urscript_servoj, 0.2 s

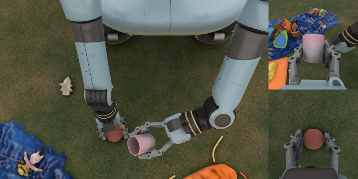R joints 37 -4 29 8 -16 -20, 498 -169 16, 40 11 -91, 22 -98 -2, 58. L joints 43 -12 29 82 -49 43, 540 -90 181, 34 -86 -37, -94 -32 -13, 46. Torso joints 23. Camera 560 -100 888, -24 0 -97, 0 100 0
servoj([0.6481, -0.0743, 0.5062, 0.1377, -0.2784, -0.3416]) # right
rq_move(114) # right
servoj([0.7504, -0.2119, 0.5050, 1.4283, -0.8546, 0.7511]) # left
rq_move(143) # left
set_torso([0.023])

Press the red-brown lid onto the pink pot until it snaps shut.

servoj([0.6632, -0.0728, 0.4712, 0.0889, -0.2491, -0.3029]) # right
rq_move(136) # right
servoj([0.7516, -0.2119, 0.5034, 1.4288, -0.8544, 0.7504]) # left
rq_move(166) # left
